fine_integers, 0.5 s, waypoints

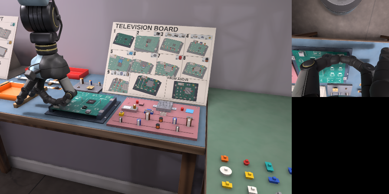R 573 -32 29, 1 0 -100, 10 100 0, 0, tips 0 -12 157, 30 121 161, 0 6 159, -30 122 160. Camera -27 -426 379, 89 14 -43, 16 -99 2
57304,-3224,2901,1499,31324,12,0,0,-1203,15665,3034,12051,16078,0,641,15889,-3034,12159,15987

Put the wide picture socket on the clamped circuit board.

57380,-6759,3901,5131,30945,56,0,0,-1748,15689,3034,12273,15868,0,1237,15784,-3034,12122,15953
